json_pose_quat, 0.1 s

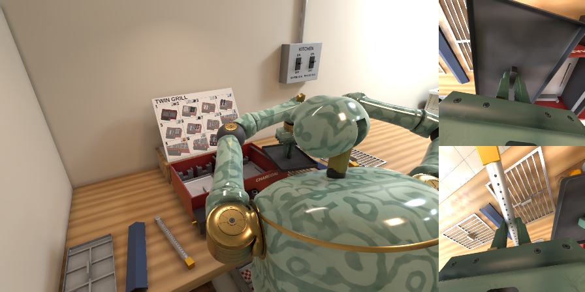R 485 -272 181, 21 0 -98, 0 100 0, 19. L 539 -98 164, 16 -1 -99, 0 100 -1, 11. Base. Camera -231 314 606, 89 -14 -43, -18 -98 -4
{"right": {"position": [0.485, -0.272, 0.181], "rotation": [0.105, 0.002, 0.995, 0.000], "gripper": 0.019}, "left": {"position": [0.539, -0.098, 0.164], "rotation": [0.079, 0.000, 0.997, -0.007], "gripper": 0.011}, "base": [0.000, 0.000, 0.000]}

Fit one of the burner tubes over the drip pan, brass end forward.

{"right": {"position": [0.485, -0.272, 0.182], "rotation": [0.105, 0.001, 0.994, 0.000], "gripper": 0.000}, "left": {"position": [0.539, -0.098, 0.165], "gripper": 0.000}, "base": [0.000, 0.000, 0.002]}
